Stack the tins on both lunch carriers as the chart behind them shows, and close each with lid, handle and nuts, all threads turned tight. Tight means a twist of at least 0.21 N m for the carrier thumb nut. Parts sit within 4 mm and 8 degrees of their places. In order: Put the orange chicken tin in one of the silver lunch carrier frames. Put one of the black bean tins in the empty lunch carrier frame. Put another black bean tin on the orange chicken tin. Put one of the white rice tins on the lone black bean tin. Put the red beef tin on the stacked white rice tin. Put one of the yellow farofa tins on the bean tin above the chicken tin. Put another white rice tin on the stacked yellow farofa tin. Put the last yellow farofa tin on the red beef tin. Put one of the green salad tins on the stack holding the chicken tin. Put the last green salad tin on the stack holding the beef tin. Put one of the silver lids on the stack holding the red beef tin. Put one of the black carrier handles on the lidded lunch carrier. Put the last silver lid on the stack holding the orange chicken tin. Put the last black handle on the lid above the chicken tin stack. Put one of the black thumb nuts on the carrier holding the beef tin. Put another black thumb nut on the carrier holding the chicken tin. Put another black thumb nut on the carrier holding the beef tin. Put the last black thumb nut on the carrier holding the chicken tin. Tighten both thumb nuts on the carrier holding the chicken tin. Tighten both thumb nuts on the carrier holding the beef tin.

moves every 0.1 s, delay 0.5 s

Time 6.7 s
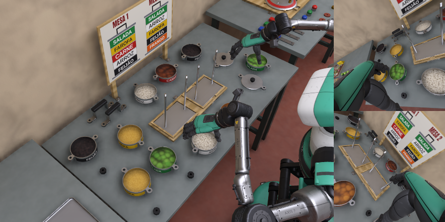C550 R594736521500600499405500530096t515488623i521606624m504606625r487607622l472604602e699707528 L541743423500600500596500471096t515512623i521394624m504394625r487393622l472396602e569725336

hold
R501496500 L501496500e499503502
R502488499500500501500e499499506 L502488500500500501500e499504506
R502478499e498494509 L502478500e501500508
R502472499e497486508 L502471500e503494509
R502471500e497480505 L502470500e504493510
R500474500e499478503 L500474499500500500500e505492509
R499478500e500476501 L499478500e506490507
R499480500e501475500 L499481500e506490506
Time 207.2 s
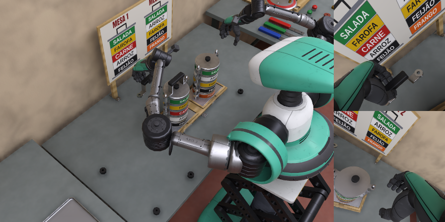C550 R580724543503600496436504577056t515511625i521582625m504582625r488582622l473584609e674707531 L488749506499600500573501431019t516470625i520436626m503438625r487440622l472441609e502710404

R509497505500498500500 L550470519500502500500e522480527
L550470518501502500500e525479528
L551469518501502500500
L549469517500502500500
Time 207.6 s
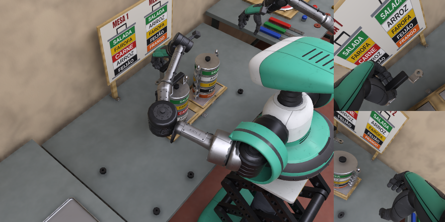C550 R601719554500600500426500567056t515511625i521582625m504582625r488583622l473584609e693708518 L508737513499600501571501429019t516470625i520436626m503438625r487440622l472441609e506704413

R500499499e500500500 L544473515500502500500e531476521
Re499502501 L535479513e528472514
L523489508e519478506
L512497504e510488502
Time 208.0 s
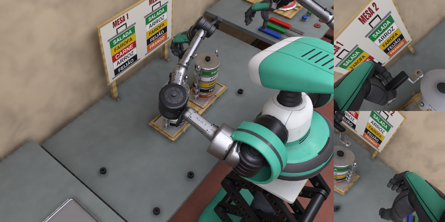C550 R606717557500600500423500564056t515511625i521582625m504582625r488583622l473584609e696709515 L529725521499600501569501427019t516470625i520436626m504438625r487440622l472441609e515696425

L504503501e503494499
L500504500e500497498
L500503500e500496498
Lt497481494e500498499
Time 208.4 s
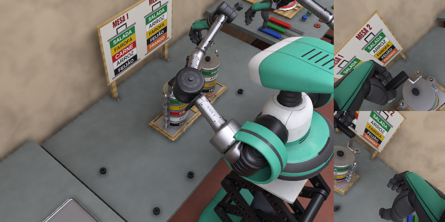C550 R606717557500600500423500564056t515511625i521582625m504582625r488583622l473584609e695709515 L546714527499600501567502426019t516470625i520436626m504438625r487440622l472441609e527687433

hold
hold
L499499500
hold
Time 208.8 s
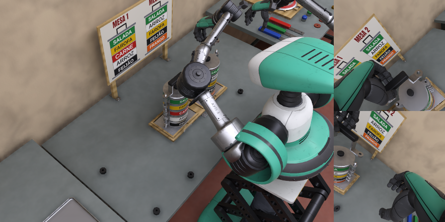C550 R606717556500600500423500564056t515511625i521582625m504582625r488583622l473584609e695710515 L550715528499600501567502426019t516470625i520436626m504438625r487440622l472441609e530683434

hold
L499499499
hold
hold
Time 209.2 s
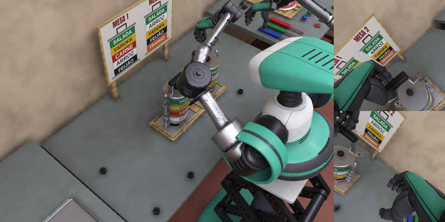C550 R606717556500600500423500564056t515511625i521582625m504582625r488583622l473584609e695709515 L550715528499600502567502426019t515471625i520436626m504438625r487440622l472441609e530683434

hold
hold
L501502500
L502504499500499500500e501497499
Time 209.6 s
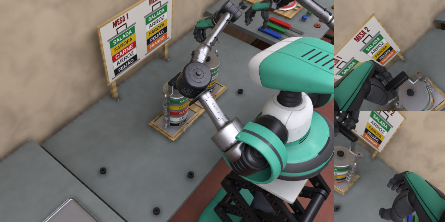C550 R606717557500600500423500564056t515511625i521582625m504582625r488583622l473584609e695709515 L549715528499600502567502426019t515471625i520436626m504438625r487440622l472441609e530683434

L503505498e502493498
L503504498501499501500e501492496
L503505498500499501500
L503505498500498500500
L502506499
L500506500
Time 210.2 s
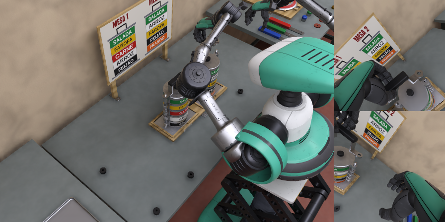C550 R606717557500600500423500564056t515511625i521582625m504582625r488583622l473584609e695709515 L550716528499600501567502426019t515471625i520436626m504438625r487440622l472441609e530683433

L500506500
L500505499
L500505499
L500505500
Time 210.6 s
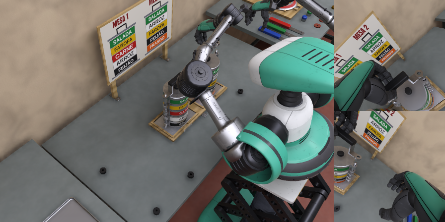C550 R606717556500600500423500564056t515511625i521582625m504582625r488583622l473584609e695709515 L551718528498600502568503427019t515471625i520436626m504438625r487440622l472441609e530681433

L500506500t498482495i500510497m500508497
L501506500
L500505500
L500505500
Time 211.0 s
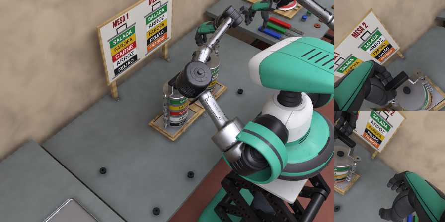C550 R606717557500600500423500564056t515511625i521582625m504582625r488583622l473584609e695709515 L551720528498600502569503428019t515471625i520436626m504438625r487440622l472441609e530682433

L500505499
L500506499
L500506500
L500505500
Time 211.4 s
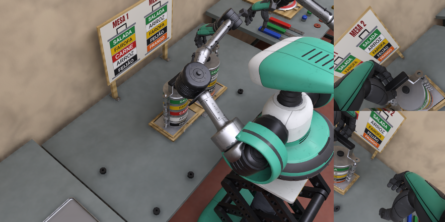C550 R606717557500600500423500564056t515511625i521582625m504582625r488583622l473584609e695709515 L551723528498600502569502428019t514471625i521437626m504438625r487440622l472441609e529683433

L500503500
L500499500
hold
hold
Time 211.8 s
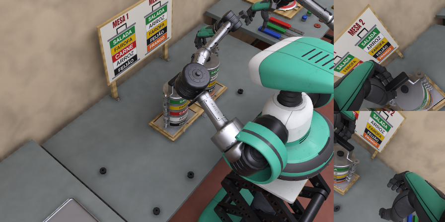C550 R606717557500600500423500564056t515511625i521582625m504582625r488583622l473584609e695709515 L551725528498600502569503428019t514472625i521437626m504439625r487440622l472441609e529684433

L500500499
hold
hold
L499499499
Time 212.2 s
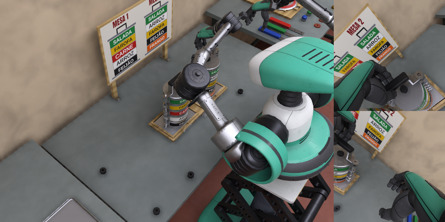C550 R606717556500600500423500564056t515511625i521582625m504582625r488583622l473584609e695709515 L551726528498600502569503428019t514472625i521437626m504439625r487440622l472441609e529685434

L499498499
L500495499501499498500
L500494498502499496500
L500495498t500480494i500508497m501507496
hold
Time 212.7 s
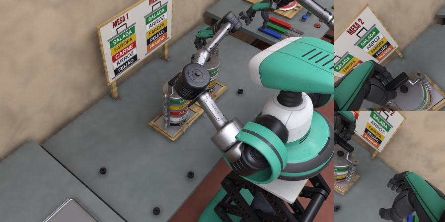C550 R606717557500600500423500564056t515511625i521582625m504582625r488583622l473584609e695709515 L551726528498600502569503428019t514472625i521437626m503439625r487440622l472441609e529684434

hold
hold
hold
hold
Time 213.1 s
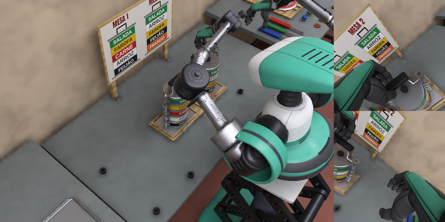C550 R606717557500600500423500564056t515511625i521582625m504582625r488583622l473584609e695709515 L551725527501600503569502428019t514472625i521437625m503439625r487440622l472441609e528684433

hold
hold
L501500500
hold
hold
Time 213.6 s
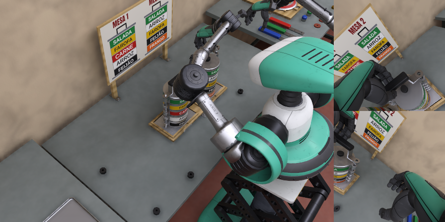C550 R606717557500600500423500564056t515511625i521582625m504582625r488583622l473584609e695709515 L551724527502600503570501428019t515472625i521437625m504439624r487440622l472441609e527684432

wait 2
L500499500499499500500
L500500500
L500500500498500499500
L500500500498500499500
L500500500498500500500
L500501500
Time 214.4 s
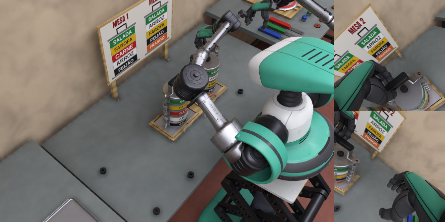C550 R606717557500600500423500564056t515511625i521582625m504582625r488583622l473584609e695709515 L551724527502600503570501428019t515472625i521437625m504439624r487440622l472441609e527684433

L501503500499500500500
L501505500
L500506499
L500504499
